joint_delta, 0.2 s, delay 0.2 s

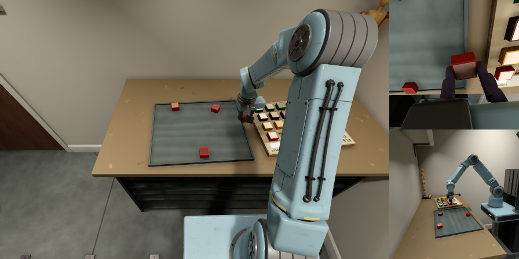R joints 11 34 11 108 -22 45 -16, 549 -24 87, 1 0 -100, 17 -98 0, 35. Torso joints 480. Base. Camera 16 183 662, 63 -1 -78, -2 -100 0

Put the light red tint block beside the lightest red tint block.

R620481494535506484397465 B500500500
